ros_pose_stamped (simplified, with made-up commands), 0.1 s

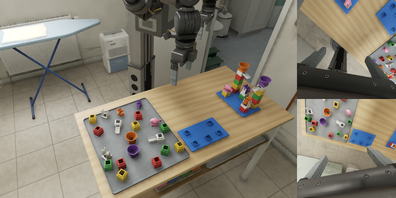R 407 -501 461, 2 2 -100, 3 100 2, 110. L 316 -11 412, 0 0 -100, 0 -100 0, 110. Base. Camera 656 -1144 953, -39 62 -68, 85 53 1
right_pose: {position: {x: 0.4073, y: -0.5006, z: 0.4612}, orientation: {x: 0.016, y: 1.000, z: 0.008, w: 0.009}}
right_gripper: {position: 0.1100}
left_pose: {position: {x: 0.3165, y: -0.0110, z: 0.4117}, orientation: {x: 1.000, y: 0.000, z: 0.000, w: 0.000}}
left_gripper: {position: 0.1100}
base: {forward: 0.0000, left: 0.0000, turn_left: 0.000}

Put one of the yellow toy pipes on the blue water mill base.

right_pose: {position: {x: 0.4055, y: -0.5335, z: 0.4559}, orientation: {x: 0.046, y: 0.998, z: 0.024, w: 0.025}}
left_pose: {position: {x: 0.3168, y: -0.0116, z: 0.4115}, orientation: {x: 1.000, y: 0.000, z: 0.000, w: 0.000}}
